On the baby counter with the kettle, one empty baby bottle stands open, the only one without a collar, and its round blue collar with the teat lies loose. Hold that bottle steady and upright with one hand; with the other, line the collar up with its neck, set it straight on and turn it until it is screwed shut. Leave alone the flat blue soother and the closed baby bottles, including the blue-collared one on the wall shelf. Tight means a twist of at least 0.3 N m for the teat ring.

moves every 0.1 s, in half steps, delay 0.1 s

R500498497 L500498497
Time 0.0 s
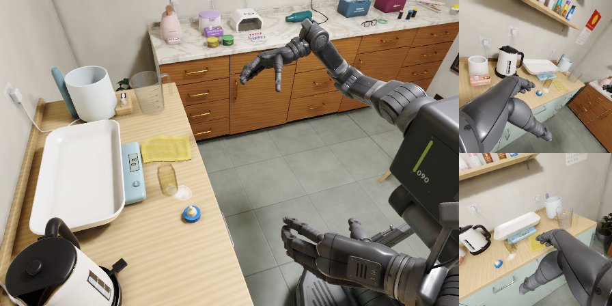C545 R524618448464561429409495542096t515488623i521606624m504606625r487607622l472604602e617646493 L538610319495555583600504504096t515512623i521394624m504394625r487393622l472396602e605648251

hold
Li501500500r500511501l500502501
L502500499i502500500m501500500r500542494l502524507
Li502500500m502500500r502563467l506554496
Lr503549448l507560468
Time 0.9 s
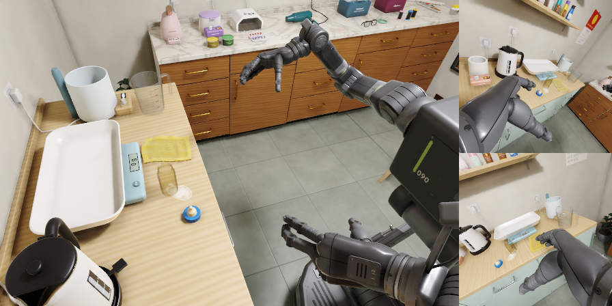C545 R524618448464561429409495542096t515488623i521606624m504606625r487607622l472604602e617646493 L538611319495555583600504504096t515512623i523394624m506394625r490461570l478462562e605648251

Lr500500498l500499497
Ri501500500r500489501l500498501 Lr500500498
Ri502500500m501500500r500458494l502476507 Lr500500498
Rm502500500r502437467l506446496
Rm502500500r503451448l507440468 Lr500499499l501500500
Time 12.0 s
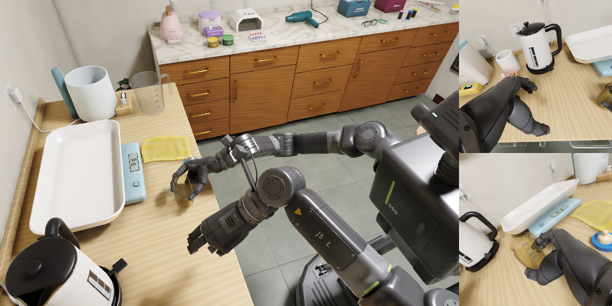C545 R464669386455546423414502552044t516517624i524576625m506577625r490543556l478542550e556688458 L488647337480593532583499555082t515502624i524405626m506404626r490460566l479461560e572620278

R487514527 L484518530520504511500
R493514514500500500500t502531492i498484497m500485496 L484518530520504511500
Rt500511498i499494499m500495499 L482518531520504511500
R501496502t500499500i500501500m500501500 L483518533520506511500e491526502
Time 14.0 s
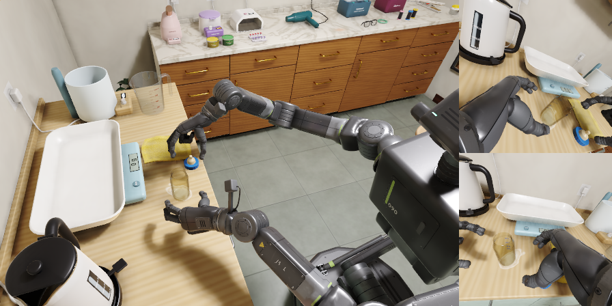C545 R467659414491592463401490500072t515503624i524591626m506590626r490540566l479539559e551662467 L468666374464540584592499540082t515502624i524405626m506404626r490460566l479461560e564655289

R504504529531478497500 L491508523e495502531
R502512527533476498500 L496506520e496502530
R500520521533478498500 L498502510e497502518
R499522517531480497500 Le498500510
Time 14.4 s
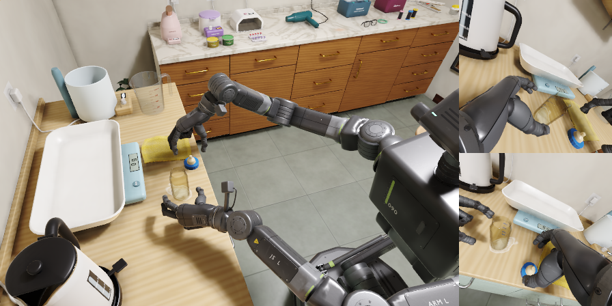C545 R468662421497599483402494482072t515503624i524591626m506590626r490540566l479539559e550659466 L466668379463536586592500539082t515502624i524405626m506404626r490460566l479461560e564656294

R498526510526484496500
R497520505517488498500
R500512503510494499500 L504496499
hold
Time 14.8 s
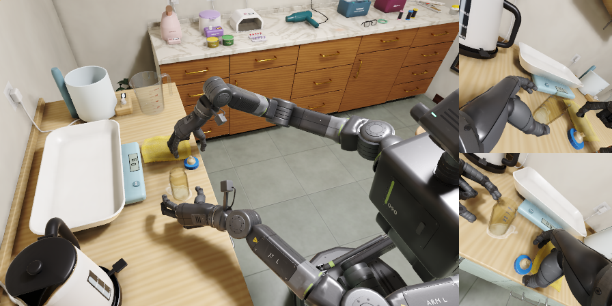C545 R467667424500600499404500471072t515503624i524591626m506590626r490540566l479539559e548659464 L465668379463536586592500539082t515502624i524405626m506404626r490460566l479461560e564656294

hold
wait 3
R503496497
R505494496
hold
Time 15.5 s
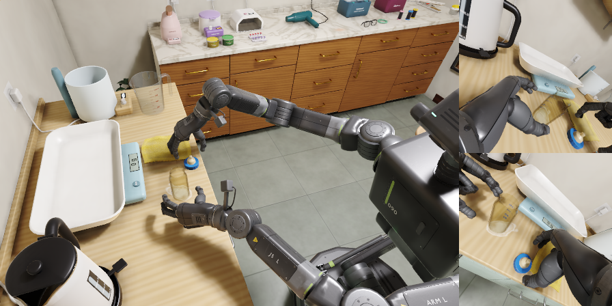C545 R467667424500600500404500471072t515503624i524591626m506590626r490540566l479539559e548658464 L465668379463536586592500539082t515502624i524405626m506404626r490460566l479461560e564656294

hold
hold
R503516500t500503500i500496500m500497500 L500504516t500495500i500505500m500505500
R503536503t500509500i500497500r500500499 L496512535
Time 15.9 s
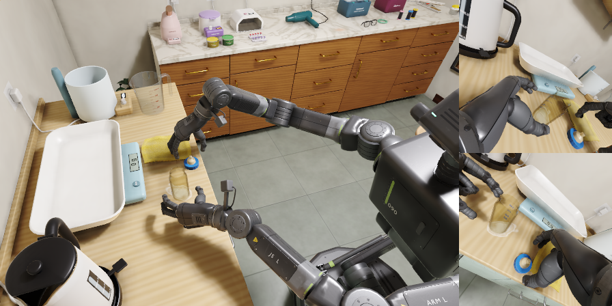C545 R467668424500600500404500471071t515504624i524590626m506590626r490540566l479539559e548659465 L465668380463536586592500539080t515501624i524406626m506406626r490460566l479461560e563656295

R503552503t500502500i500499500m500498500r499500500 L491518550502500499500t500499500i500499500m500500499
R501550502498500501500t500506500i500497500m500497499r499500500 L486518549t500490500i500504500m500504499r500500499l500500499
R503540500t501520498i499489499m500489498r500500498l500501498 L490514538t500498500i500502500m500502500r500499500l500499500
R503526497t500505500i500496500m500496500r501500500l501500500 L495508522t500494500i500508500m500508501l500499500
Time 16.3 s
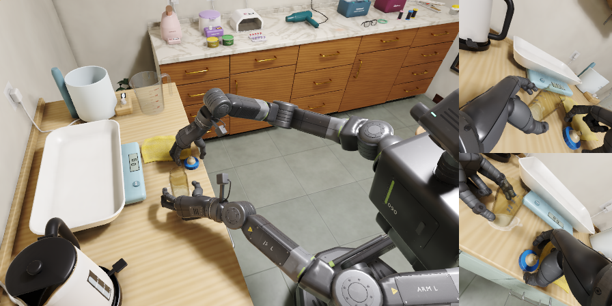C545 R467679425500600500404500471053t515515624i524584625m506583625r490540565l479539559e552663467 L462672390464536586592499539067t515493625i524411626m506410625r490460565l479461559e563658307

R503510497t500503500i500495500m500494501l500500501 L499500508t500492500i500511500m500512501r500500501l500500501
R503502497t500506500i500495500m500497500r500500501l500500501 Lt500490500i500511500m500512500l500501500
Rt502526494i499486498m500488497r500500498l500500498 Lt500490500i500511500m500512500
Rt504541485i498479496m499481494r500500497 Lt500500499i500505500m500501500
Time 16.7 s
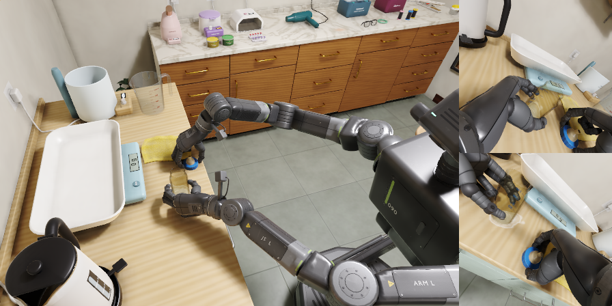C545 R467680424500600500404500471044t515520624i524579625m506579625r490540565l479539559e552664468 L462673391463536586592499539049t515486625i524423626m506422626r490460566l479461560e563658309

Rt505543482i498476494m499479493r500500497l501500497 Lt500498500i500502500m500503499
Rt505543482i498474494m500477493r500500497l501501497 Lt501478496i499509498m500511496r500500498l500499498
Rt505543482i498473494r500500497 Lt503460489i498518495m499519493r500500497l501500497
R503494497m500477493r500500497l500500498 Lt505453483i498522494m499523492r500500497l501499497
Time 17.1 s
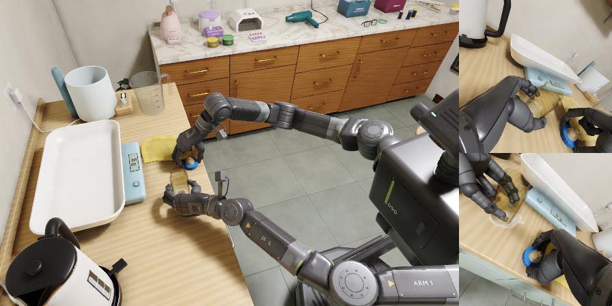C545 R467680424500600500404500471042t515521624i525579625m506578625r490540561l479540555e552664468 L462673391463536586592500539045t515485624i524426625m506423625r490460564l479461558e563658309

R503482497t505543482i497475494m499478493r500500497l500500498 Lr500500497l501499497
R502466499500498500500t504541484i497477495m499480494l500500498 Lt505453482i497524493m499525491r500500497
R500446497500492500500t504538485i497478495m499481494r500501498l500501498 Li497524493r500500497l500500498
R502434496500482500500t504537487i497479496m500482495l500501498 Lr500500497l500500498
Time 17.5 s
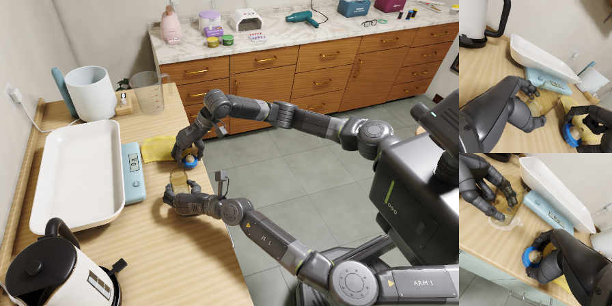C545 R467675424500600500405500469042t515521624i524578625m506578625r491540558l479540553e550662466 L462672391463536586592500539044t515484624i523426625m505423625r491460561l479460555e563658309

R501422492500472500500t504536487i497480496r499501499
R498416483500466500500t504535487m500483495r499501499l500501499 Lt504455483r500499497l500499498
R494416468501462502500t504535488i498480496
R492424457501462502500r500501499 Lt503457484i498523494m501524492l500499498
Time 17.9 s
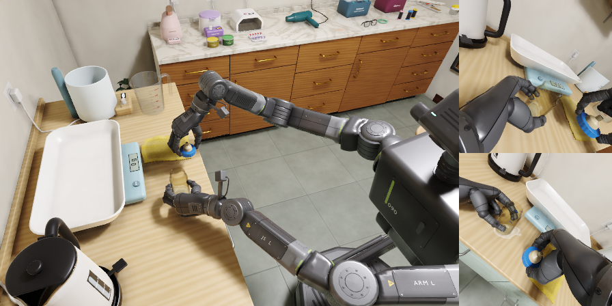C545 R466659421500600500414500449042t515521624i524579625m506578625r490542557l478542551e544655460 L462672391463536586592500539044t516484624i523426625m505423625r491459557l479459552e563658309

R489434444500462500500 Lt503457485i498522494r499499499
R487444432500462500500 Lt503458485m500523492l500499499
R483460422500462500500 Lm499523493r499499499
R481474419501464502500 Lt503459486i498521495r500498499
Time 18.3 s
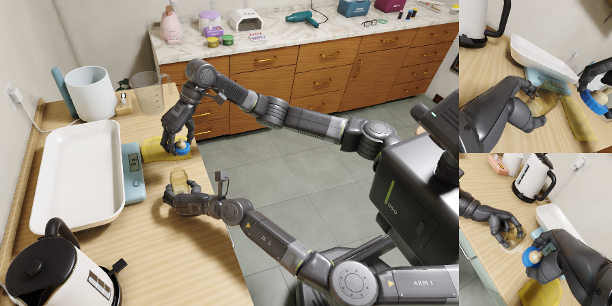C545 R463648408500600500431500427042t515521624i524579625m506578625r490542556l478542551e536645446 L462673391463536586592500539044t515484624i524426625m507423625r490458556l478458551e563658309

R483486422501466502500
R484490429498470501500t504536487i498479496r500501499
R489494444498480501500
R491496455500488500500 Lt502460487i498520495m499522493
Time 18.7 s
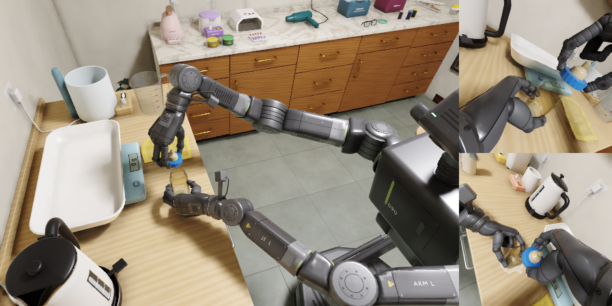C545 R459646394500600499448500415042t515521624i524579625m506578625r490543556l478542551e532639432 L462673391463536586592499539044t515484624i524426625m507423625r490457556l478458551e563658309

R496498474
Lt502461488
Lm499521493
Lt503462488i498519495
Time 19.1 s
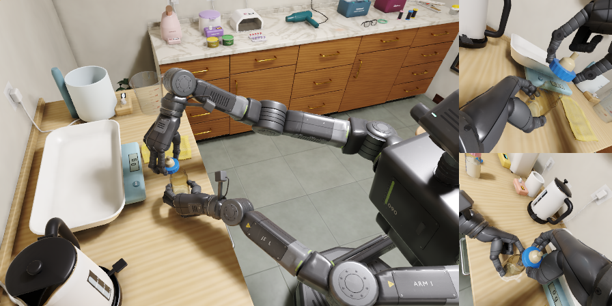C545 R458646391500600500450500414042t515521624i524579625m506578625r490543556l478542551e532637428 L462673391463536586592500539044t515484624i524426625m507423625r490457556l478458551e563658309

hold
R507504499502500499500
R514518501502500493500
R518526503504500489500 Lt503461487i497520495m499522493
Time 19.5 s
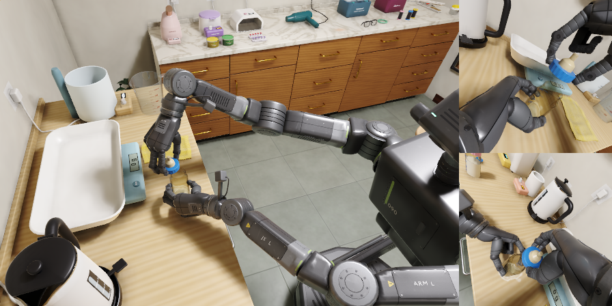C545 R459648391502600501450502414042t515521624i524579625m506578625r490543556l478542551e532638429 L462673391463536586592500539044t515484624i525426625m507423625r490457556l478458551e563658309

R517526504504500486500
R513518500502500490500
R509514498500500494500
R510508499500496497500 Lt504460487
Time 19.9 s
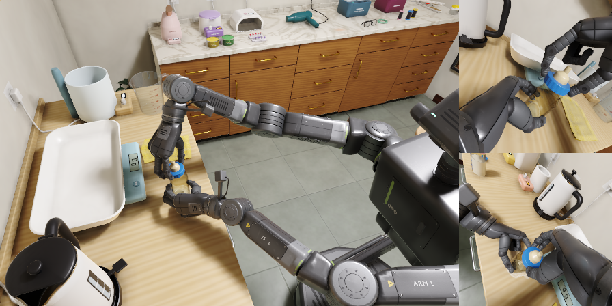C545 R461653391509600502450506414042t515521624i524579625m506578625r490543556l478542551e531640429 L462673391463536586592500539044t515484624i524426625m507423625r490457556l478458551e563658309

R515502503499488498500
R515500503498480504500t505536486m499482495e502500509
R511500501496476511500
R507502499495476515500
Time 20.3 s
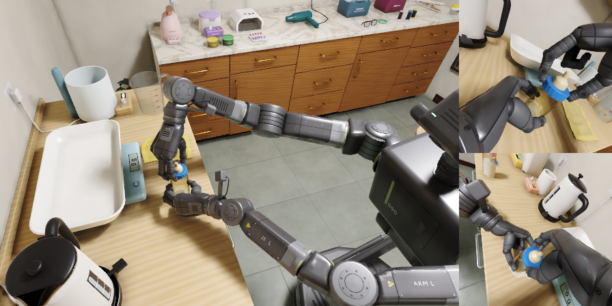C545 R463654392506600502460504408042t515521624i524579625m505578625r490543556l478542551e532641431 L462672391463536586592500539044t514484624i524426625m507423625r490457556l478458551e563658309

R502506499495476512500t504533489i498479496m500483496
R499506498497482508500t503529492i498482497m501486497
Rt504533489i498480496m500484496
hold
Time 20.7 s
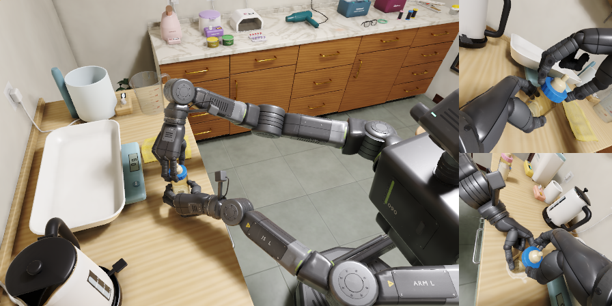C545 R462655392500600499472499404042t516521624i524579625m506578625r490543556l478542551e532643432 L462673391463536586592500539044t515484624i524426625m507423625r490457556l478458551e563658309

Rt503533489
Rt503535488i498479496m500483495
Rt503539485i498477495m500481494
hold
hold
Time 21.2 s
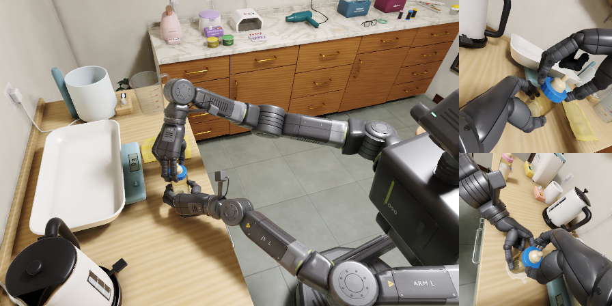C545 R462655392500600499472499404042t516521624i524579625m506578625r490543556l478542551e532643432 L462673391463536586592500539044t515484624i524426625m507423625r490457556l478458551e563658309

R506496500
hold
R504498499t504538486i497478495m500482495
hold
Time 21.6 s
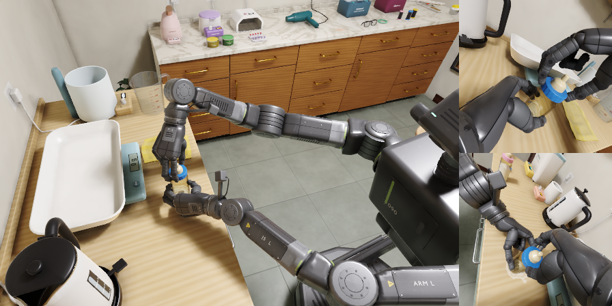C545 R462655392500600499471499404042t516521624i524579625m506578625r490543556l478542551e532643432 L462673391463536586592500539044t515484624i524426625m507423625r490457556l478458551e563658309

hold
R504498499501536502500
R506500498501574502500
R507500499500596500500
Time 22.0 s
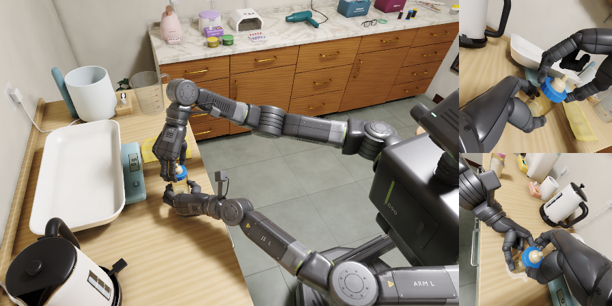C545 R462655392499600500450500414042t516521624i523579625m506578625r490543556l478542551e533648437 L462673391463536586592499539044t515484624i524426625m507423625r490457556l478458551e563658309

R507500499499600498500
R506500495499604498500
R505500496500604500500
R503500495502604499500
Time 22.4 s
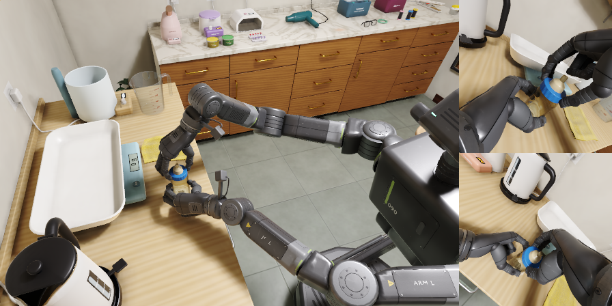C545 R463656392500600500406500467042t516521624i523579625m506578625r490543556l478542551e535652442 L462673391464536586592500539044t515484624i524426625m507423625r490457556l478458551e563658309

R503500495500604497500e487482461
R503500495499604498500t503537486
R503500497499600498500t503532489i498481496m500484495
R505498496502572499500t501514497i499492499m500493499
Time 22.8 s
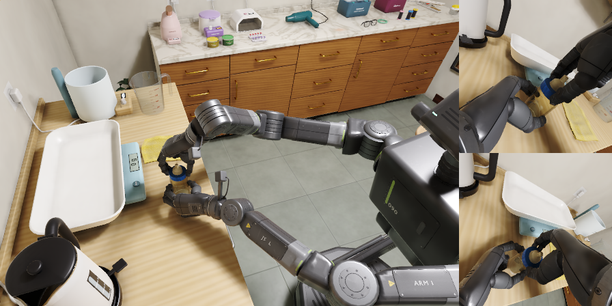C545 R463656391500600499407500537042t515521624i524579625m506578625r490543556l478542551e532648432 L462673391463536586592499539044t515484624i524426625m507424625r490457556l478458551e563658309

R503498497502534499500t501500500i500501500m500500501
Rt501499500i500501500m500501500
Rt501499500i500502500m500501500
R504498499t500499500i500502500m500502500
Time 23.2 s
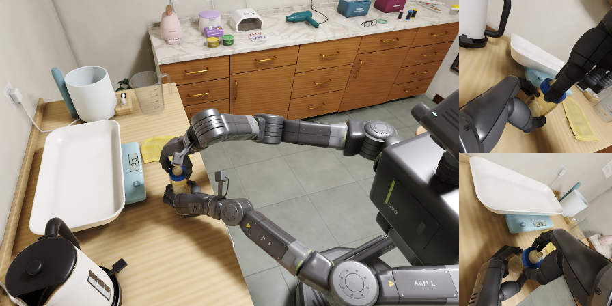C545 R463656391500600500414500551047t515518624i524581625m506580626r490543556l478542551e531647428 L462673391463536586592500539044t515484624i524426625m507423625r490457556l478458551e563658309

R503498497500496500500t500497500i500503500m500503500
R502498499500466500500t500491500i500505500m500506500r500499502l500499501
R500496500500428500500t500493500i500503500m500503500r500498506l501498505
R500496503500404500500t500496500i500501500m500500499r500499504l500499504
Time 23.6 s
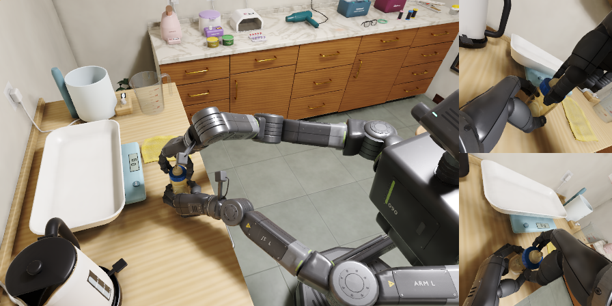C545 R463656391501600500404500529058t515512624i524585625m506585626r490541558l478540553e532649433 L462673391463536586592500539044t515484624i524426625m507424625r490457556l478458551e563658309

R500496500500398500500i500497500m500498500r500499507l500499503
R502496499498396501500m500498500l500500502e512506542
R503496497498396501500r500499504
R502496499498398501500t500501500r500500502l500500502
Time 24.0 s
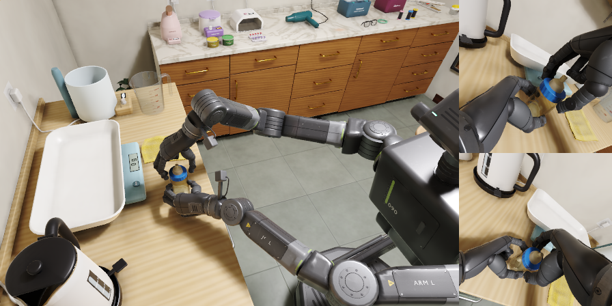C545 R463656391501600501409501459057t515511624i524583625m506583625r490540565l478540556e535651442 L462673391463536586592500539044t515484624i524426625m507424625r490457556l478458551e563658309

R502496499498396501500t500502500i500498500m500498500l501499503
R502496499498396501500t500505500i500495500m500495500
R504496499498398501500t500505500i500495500m500495500
R505494496500428503500t500505500i500495500m500495500
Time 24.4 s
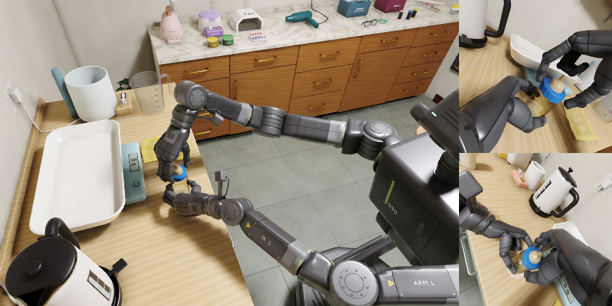C545 R462656391501600500459500409049t515515624i524579625m506579626r490540566l479539559e532646435 L462673391463536586592500539044t515484624i524426625m507424625r490457556l478458551e563658309

R506496498500468503500t500504500i500495500m500495500
Rt500504500i500498500m500498499
R504498502t501523495i499490498m500490496r500500498l500501498
Rt503539487i498481495m500482493r500500497l500500497
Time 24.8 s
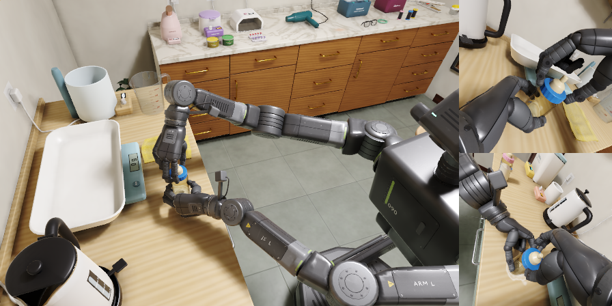C545 R463656391499600499472499404044t516517624i524577625m506576625r490540566l479539559e532644432 L462673391463536586592500540044t515484624i524426625m507424625r490457556l478458551e563658309

R502498499500502500500t504545482i498476494m499478492
R502496499500532500500t504544483r500500497l501500498
R502496499502572499500t504544483i497474494m500476492r500500497l501501498
R504496499502598499500t504541484i497476494m500477492r500500497l501501498
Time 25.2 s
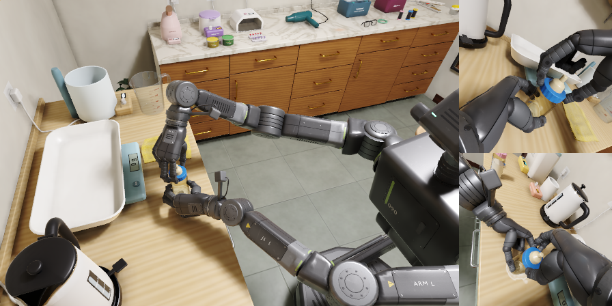C545 R462656391500600500451500413042t515519624i525576625m506576625r490540562l479540555e533647437 L462673391463536586592499539044t515484624i524426625m507424625r490457556l478458551e563658309

R504496499500604500500t503538487i497479495m500480494r500500497l500500498
R504498499500604500500t503533490i497482496m500483495l500500498
R503498497500604500500t503528492i497485497m500485496r500501497l500500498
R503498497500604500500t503524494i498486498m500487497l500501498e493488482
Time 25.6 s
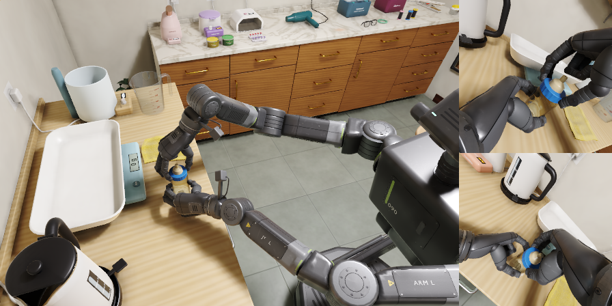C545 R463656391500600500406500467042t515518624i524576625m506576625r491541559l479540553e535651441 L462673391464536586592499539044t515484624i524426625m507424625r490457556l478458551e563658309

R503498497500604500500t503523495i498487498
R502498499500604497500t503522495r499501499l500501499
R503498497500602497500t502519496i498489498m500489497
R503496497502572499500t501509499i499496499m500496499 Lt505461488i498519495m499521494
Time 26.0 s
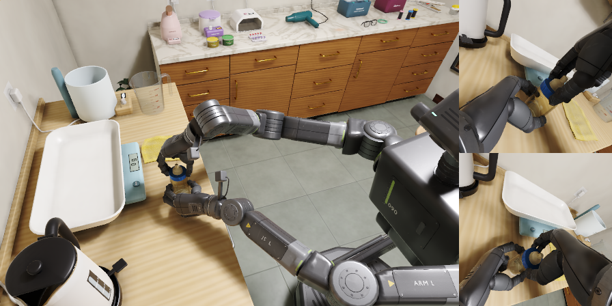C545 R462656391500600499404501529043t515518624i524576626m506576625r490542557l479541551e533649435 L462673391464536586592499539044t515484624i524426625m507424625r490457556l478458551e563658309

R504496499500534500500t500501500i500501500m500501500r501499500
Rt500499500i500501500m500501500l500499500
R506498500499498498500t500499500i500502500m500502500
R503498497502466499500t500498500i500502500m500502500
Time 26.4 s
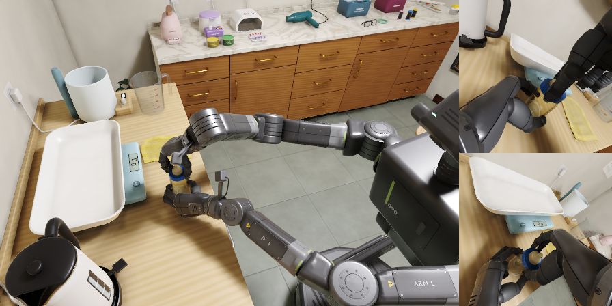C545 R463656391500600499414501550047t515516624i524578625m506578625r491541557l478540551e531647429 L462673391463536586592500539044t516484624i524426625m506424626r490457556l478458551e563658309

R502498496502428499500t500496500i500504500m500504500r500500501l500500501
R503496500500404500500t500494500i500506500m500505500r499500504l500500503
R504496502498398501500t500496500i500504500m500502500r499499504l500499503e518514558 Lt502461488m499520494
R503496500498396501500t500499500i499500500r499500506l501499505
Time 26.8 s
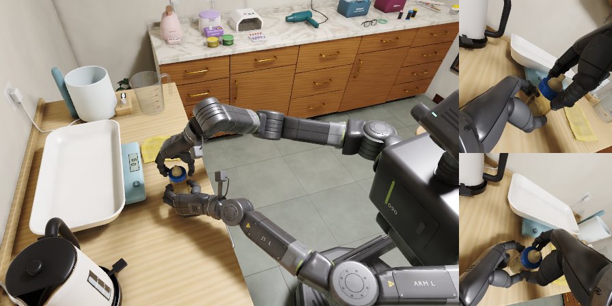C545 R463656391501600500400501503057t515511625i524584626m506583625r490540559l478540553e533649436 L462673391463536586592500539044t517484624i524426625m506424626r490457556l478458551e563658309

R503494497498396501500
R503496497498396501500r500501503l501500504
R502496499498398501500t500502500i500499500m500498500r500500502l500500503 L503498497
R502496499498396501500t500507500i500493500m500493500 Lt501461488
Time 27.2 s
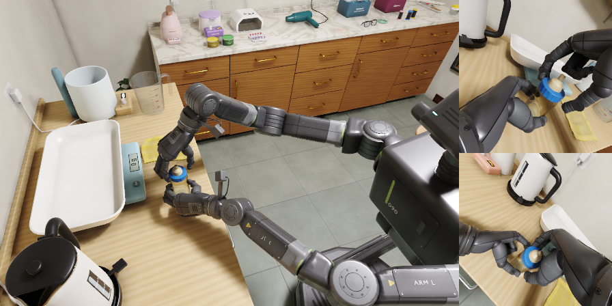C545 R463656391501600500429501430056t515511625i523583626m506582625r490541565l479539559e534650440 L462673391463536586592500539044t517484624i524426625m506424626r490457556l478458551e563658309

R502496499498398501500t500511500i500489500m500490500
R505496496497428503500t500508499i500497500m500497499l500500499
R506496498500466503500t501521496i499492499m500492497r500500498l500500497
Rt504538488i498484496m499484494r500500497l501500497
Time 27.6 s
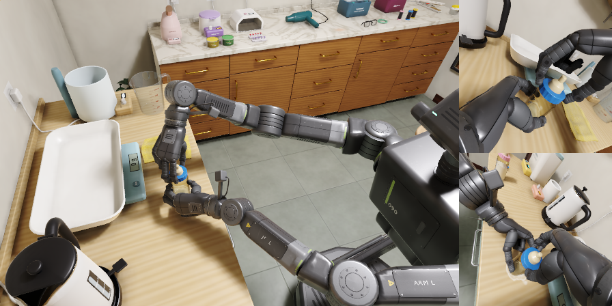C545 R462656391500600499472499404045t515518624i523578626m506578625r490540565l478539558e532643432 L462672391463536586592500540044t515484624i524427625m506424626r490457556l478458551e563658309

Rt504542484i498479494m499479492r500500497
Rt504544482i498475493m500476491r500500497l501501498
R503496497500502500500i498473493m500474491r500500497l501501498
R503496497500526500500l500500498
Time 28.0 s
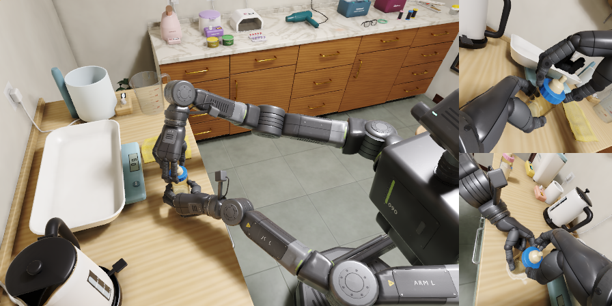C545 R462656391500600500472500404042t515520624i524577625m505577625r490540561l479540555e532643432 L462672391463536586592500540044t515484624i524427625m506424626r490457556l478458551e563658309

R503496497500558500500r500500497l500500498
R504496502500576500500t506543482i497477494m501477492l500500498
R503496500500582500500t506541484i497478495m501479493r500501497l500501498
R503496497500582500500t506539486i497479496l500501498e509510529
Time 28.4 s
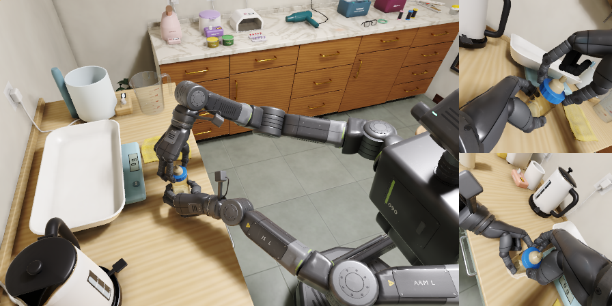C545 R462656391500600500432500427042t514519624i524576625m506576625r490540558l479540553e534650440 L462673391463536586592500539044t515484624i524426625m506424626r490457556l478458551e563657309

R503496497500582500500t505538487i497480496m500480494 Le500496503
R503496497500582500500t505537487r500501499l500501499
R502496499499584498500t505535488i498481495m500481494
R503496500499574498500t505535489i498481496r500501499
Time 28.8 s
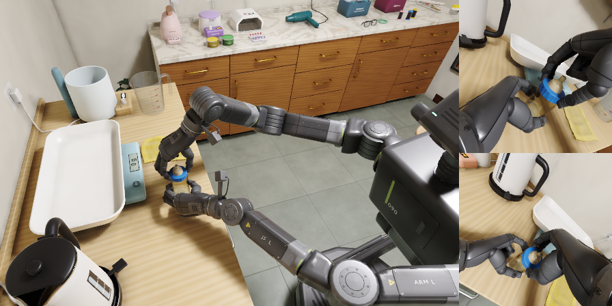C545 R462656391500600500403500476042t514519624i524576626m506576625r490542556l478542551e535650442 L462673391464536586592499539044t515484624i524426625m506424626r490457556l478458551e563657309

R504496499500564500500t505534489i498482496m500482495r499502499
R503496497500556500500
R503496497500554500500
R502496499502538499500t509533490 L503498497501498502500
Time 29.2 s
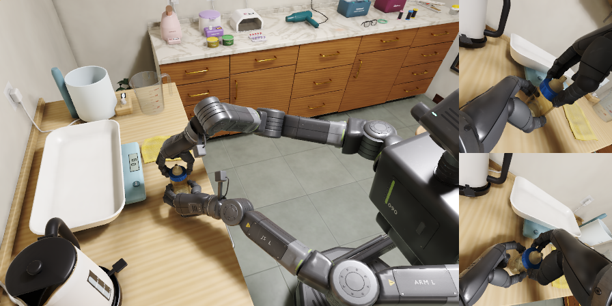C545 R462656391500600499401500517042t510519624i525576625m507577626r490543556l478542551e533649437 L462673391464536586592499539044t515484624i524426625m506424626r490457556l478458551e563657309

R503496500502518499500t511532490i496483496
hold
Rt513532491i496484497
hold
